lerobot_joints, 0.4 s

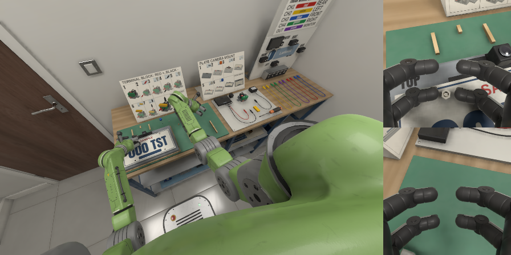R joints -5 17 30 55 -7 -113 -159, 630 -322 122, 18 -68 -72, -97 -26 0, 18, tips 19 -17 130, 18 17 131, -18 17 130, -18 -17 131. L joints 3 -14 27 91 34 -65 87, 604 163 72, 74 -20 -64, -25 -97 1, 18, tips 18 17 131, 18 -17 131, -18 -17 131, -18 17 130. Torso joints 794. Base. Camera 100 -28 769, 52 -22 -82, -39 -92 0
{"right_j1.pos": -5.2, "right_j2.pos": 17.4, "right_j3.pos": 30.3, "right_j4.pos": 54.5, "right_j5.pos": -6.8, "right_j6.pos": -112.5, "right_j7.pos": -158.7, "right_grip.pos": 15, "right_thumb_x.pos": 18.6, "right_thumb_y.pos": -17.1, "right_thumb_z.pos": 130.5, "right_index_x.pos": 18.4, "right_index_y.pos": 17.3, "right_index_z.pos": 130.5, "right_middle_x.pos": -18.4, "right_middle_y.pos": 17.2, "right_middle_z.pos": 130.5, "right_ring_x.pos": -18.4, "right_ring_y.pos": -17.0, "right_ring_z.pos": 130.6, "left_j1.pos": 2.7, "left_j2.pos": -14.0, "left_j3.pos": 26.6, "left_j4.pos": 90.5, "left_j5.pos": 34.2, "left_j6.pos": -64.9, "left_j7.pos": 87.0, "left_grip.pos": 14, "left_thumb_x.pos": 18.4, "left_thumb_y.pos": 16.9, "left_thumb_z.pos": 130.9, "left_index_x.pos": 18.4, "left_index_y.pos": -17.0, "left_index_z.pos": 130.9, "left_middle_x.pos": -18.4, "left_middle_y.pos": -17.2, "left_middle_z.pos": 130.6, "left_ring_x.pos": -18.4, "left_ring_y.pos": 16.9, "left_ring_z.pos": 130.2, "t1.pos": 793.8, "forward.pos": 0.0, "left.pos": 0.0, "turn_left.pos": 0.0}

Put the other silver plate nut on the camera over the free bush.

{"right_j1.pos": -12.2, "right_j2.pos": 23.6, "right_j3.pos": 24.3, "right_j4.pos": 45.8, "right_j5.pos": -8.9, "right_j6.pos": -109.1, "right_j7.pos": -150.3, "right_grip.pos": 15, "right_thumb_x.pos": 18.6, "right_thumb_y.pos": -17.9, "right_thumb_z.pos": 130.4, "right_index_x.pos": 18.4, "right_index_y.pos": 17.1, "right_index_z.pos": 130.6, "right_middle_x.pos": -18.4, "right_middle_y.pos": 17.0, "right_middle_z.pos": 130.5, "right_ring_x.pos": -18.4, "right_ring_y.pos": -16.9, "right_ring_z.pos": 130.7, "left_j1.pos": 2.7, "left_j2.pos": -14.1, "left_j3.pos": 26.6, "left_j4.pos": 90.6, "left_j5.pos": 34.2, "left_j6.pos": -65.0, "left_j7.pos": 87.0, "left_grip.pos": 14, "left_thumb_x.pos": 18.4, "left_thumb_y.pos": 16.8, "left_thumb_z.pos": 130.9, "left_index_x.pos": 18.4, "left_index_y.pos": -17.0, "left_index_z.pos": 131.0, "left_middle_x.pos": -18.4, "left_middle_y.pos": -17.3, "left_middle_z.pos": 130.5, "left_ring_x.pos": -18.4, "left_ring_y.pos": 17.0, "left_ring_z.pos": 130.1, "t1.pos": 793.9, "forward.pos": 0.0, "left.pos": 0.1, "turn_left.pos": 0.0}
